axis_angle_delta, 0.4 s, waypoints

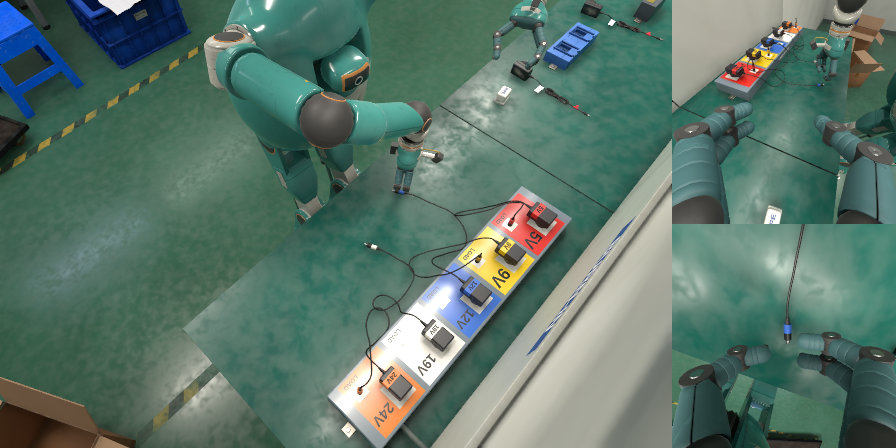R 367 -15 865, -1 1 -100, 49 -87 -1, 25, tips 0 -22 129, 12 21 131, -12 21 130. L 400 360 1044, 30 -81 -50, -94 -35 0, 68, tips 0 43 145, 12 -42 146, -12 -42 146. Base. Camera 745 -630 1841, -37 34 -86, 72 69 -3

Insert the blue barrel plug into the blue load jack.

right position: 1.0 -0.3 -6.8; rotation: -0.04 0.06 -1.00 1.4; gripper: 2.6; thumb: 0.0 -0.1 0.0; index: 0.0 0.0 0.0; middle: 0.0 0.0 0.0
left position: 0.0 0.0 0.0; gripper: 6.8; thumb: 0.0 0.0 0.0; index: 0.0 0.0 0.0; middle: 0.0 0.0 0.0
